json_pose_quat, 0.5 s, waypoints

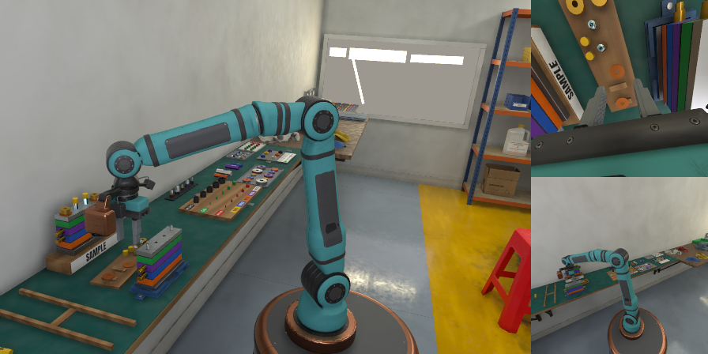R 686 176 897, -1 0 -100, -92 39 1, 41. Base. Camera 435 1218 1442, -11 -94 -32, -99 9 6
{"arm": {"position": [0.686, 0.176, 0.897], "rotation": [0.004, 0.554, -0.833, -0.003], "gripper": 0.041}, "base": [0.000, 0.000, 0.000]}

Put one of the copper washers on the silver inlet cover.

{"arm": {"position": [0.690, 0.174, 0.850], "rotation": [0.000, 0.549, -0.836, 0.001]}}
